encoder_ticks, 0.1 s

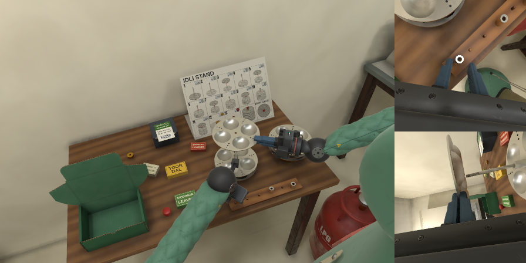R joints 50 75 -94 125 -86 -34 -125, 617 -275 212, 79 62 0, 0 0 -100, 3. L joints 31 23 -64 118 -141 83 2, 543 -120 79, 13 -39 -91, -95 -32 0, 30. Torso joints 850. Base. Camera 100 246 991, 63 -33 -71, -54 -83 -9
2616,2906,975,3471,1065,1659,627,3,2404,2310,1317,3386,443,2991,2070,30,850,0,0,2048

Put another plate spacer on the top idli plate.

2611,2902,973,3464,1053,1652,634,0,2404,2310,1317,3386,442,2992,2071,30,850,0,0,2048
